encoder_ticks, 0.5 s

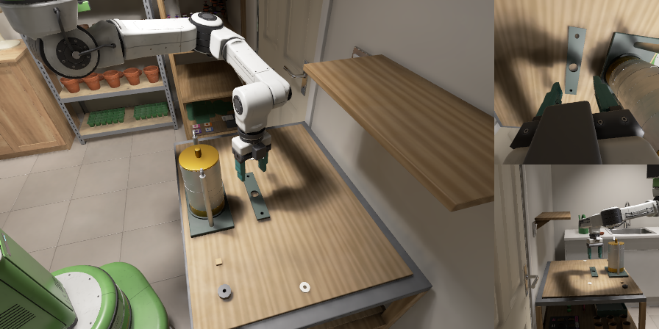R joints -2 84 103 106 -81 -79 -4, 590 -327 129, 0 0 -100, -98 20 0, 62. Torso joints 512. Base. Camera 203 -724 658, 50 54 -67, 72 -69 -2
2022,3009,3215,3252,1125,1145,2007,62,512,0,0,2048

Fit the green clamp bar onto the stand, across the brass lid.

2037,2960,3275,3188,1172,1203,2232,62,514,0,0,2048
